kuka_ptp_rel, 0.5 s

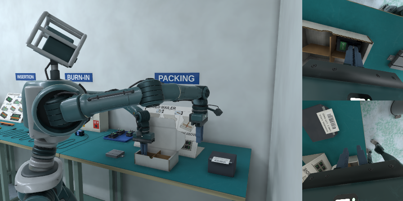R joints 103 25 -111 54 -71 85 -105, 612 -230 190, 0 0 -100, -75 -66 0, 24. L joints 86 19 -104 94 -95 74 -62, 441 29 48, 1 -2 -100, -66 75 -2, 3. Torso joints 434. Base. Camera 67 -1016 493, 37 92 -14, 93 -37 -1

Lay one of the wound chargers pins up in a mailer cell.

R: PTP_REL {A1 0.04, A2 0.03, A3 0.00, A4 0.09, A5 -0.01, A6 0.00, A7 0.05}
L: PTP_REL {A1 -0.11, A2 -0.06, A3 0.03, A4 -0.23, A5 0.18, A6 0.05, A7 0.04}
L: GRIP(18.1)
